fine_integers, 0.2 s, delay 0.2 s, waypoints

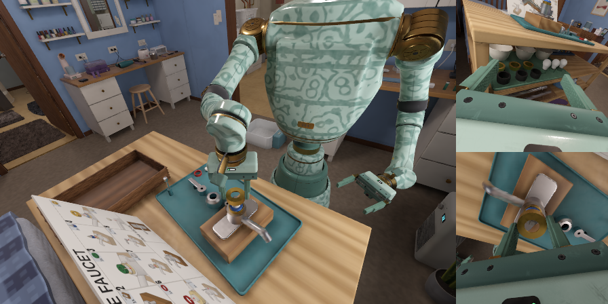R 565 -90 159, 1 1 -100, 40 -92 0, 49. L 270 210 -26, 74 -67 -7, -67 -74 6, 110. Base. Camera 867 89 567, -67 -42 -61, -47 88 -8
56487,-9017,15937,-30708,-6453,-177,4860,26985,21000,-2612,18669,-6574,17013,11000,0,0,0

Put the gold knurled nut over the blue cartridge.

56519,-9007,15592,-30717,-6420,-211,4552,26954,21005,-2570,18664,-6575,17017,11000,13,-1,8
